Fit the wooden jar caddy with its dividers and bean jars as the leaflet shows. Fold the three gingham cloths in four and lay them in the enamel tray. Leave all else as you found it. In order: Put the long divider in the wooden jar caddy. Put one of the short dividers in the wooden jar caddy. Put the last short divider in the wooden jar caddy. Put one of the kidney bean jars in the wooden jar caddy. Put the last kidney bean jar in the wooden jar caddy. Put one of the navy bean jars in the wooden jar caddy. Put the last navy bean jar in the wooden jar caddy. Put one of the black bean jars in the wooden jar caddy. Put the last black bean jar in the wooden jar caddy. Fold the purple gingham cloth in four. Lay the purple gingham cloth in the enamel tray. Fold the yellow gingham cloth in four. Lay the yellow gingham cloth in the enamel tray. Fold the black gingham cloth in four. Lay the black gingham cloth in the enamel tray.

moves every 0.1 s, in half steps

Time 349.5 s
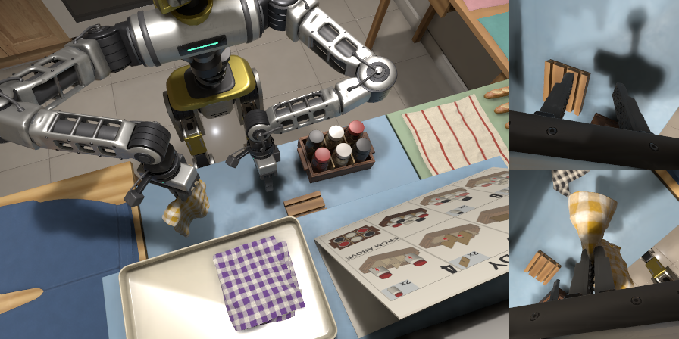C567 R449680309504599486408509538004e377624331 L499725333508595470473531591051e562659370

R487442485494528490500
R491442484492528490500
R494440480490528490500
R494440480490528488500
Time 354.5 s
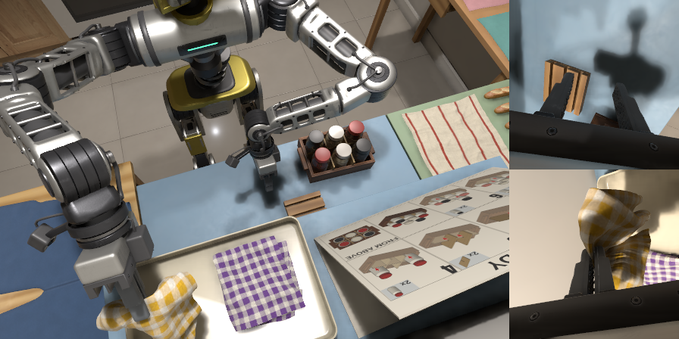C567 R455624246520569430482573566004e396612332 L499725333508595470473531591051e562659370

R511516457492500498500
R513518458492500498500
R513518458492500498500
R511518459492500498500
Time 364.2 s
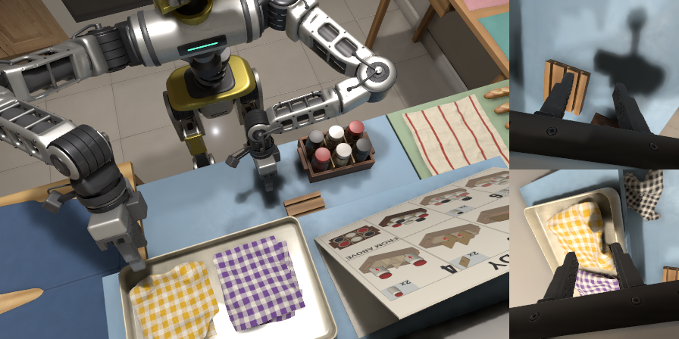C567 R444647269515584447477555580043e375617336 L499725333508595470473531591051e562659370

R532508456489500495500
R532508456489500495503
R532508456486500497500
R532508458486500497500
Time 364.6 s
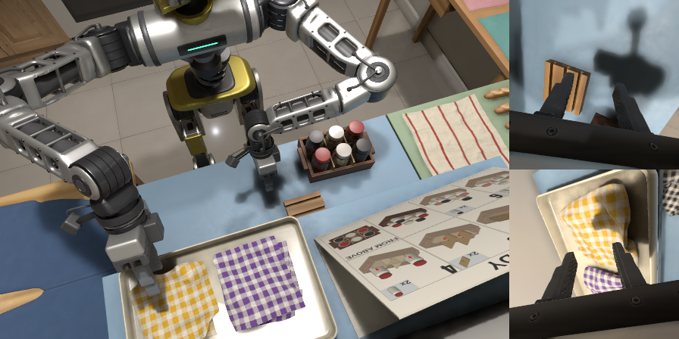C567 R451649259517578440479563575046e382618332 L499725333508595470473531591051e562659370

R532508458489500495500e531502488
R532508458489500495503
R529508461488500497500
R523506468490500498500
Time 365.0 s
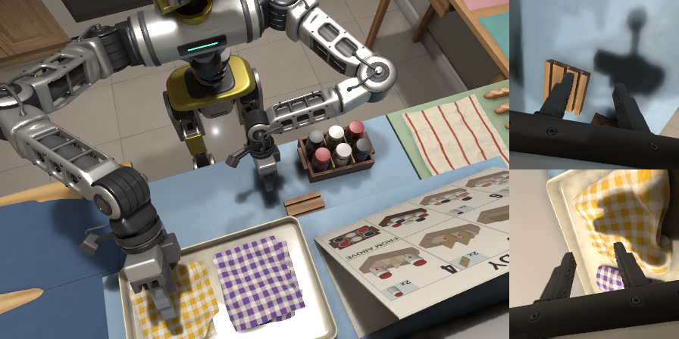C567 R458651250519572434480569570049e389620329 L499725333508595470473531591051e562659370

R517504479
R509502488496498499500
R503500495
hold
hold
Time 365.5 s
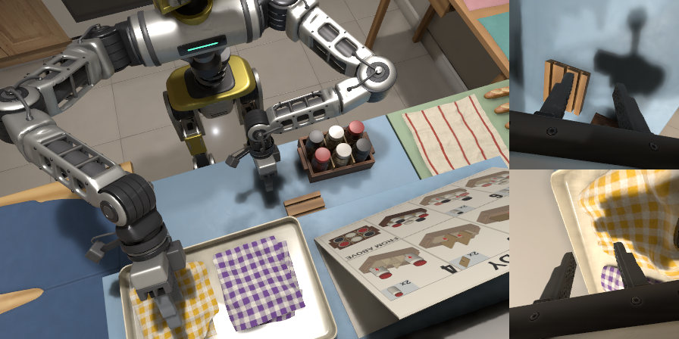C567 R459651248520571432480571568049e391621328 L499725333508595470473531591051e562659370

R494498509500502498500 L497500497500498502500
R485496519503502497500 L493502492499494504497
R475492531503500495500 L488506489497490505500
R467492540506500493500 L485508486497488505500
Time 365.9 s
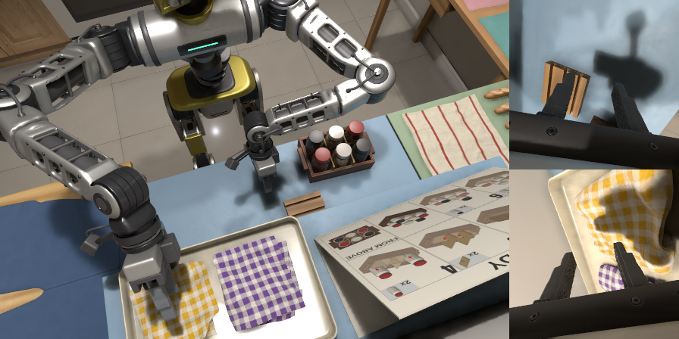C567 R456650252521571433482570569049e386620330 L497725332507595470469531590048e561660369

R461490547506502493500 L483508484496486507500
R460488553506502493497 L482508482494484509500
R459490554508500492500 L482508482494484509500
R457490554508500492500 L482510482494484509497
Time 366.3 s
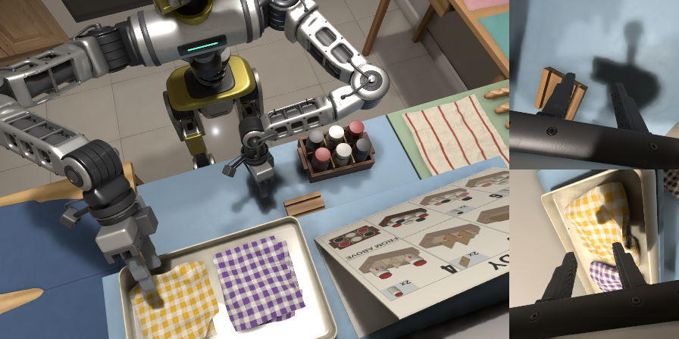C567 R448648263525573436487568572046e373620335 L493727328505594467457532584048e558663367

R458492552506502493500 L480510479494484509500
R460496553508500492500e448506533 L480508481494484509500
R462504551511498488500 L482508482496484509500
R466514550512496484500 L482508482496484509500
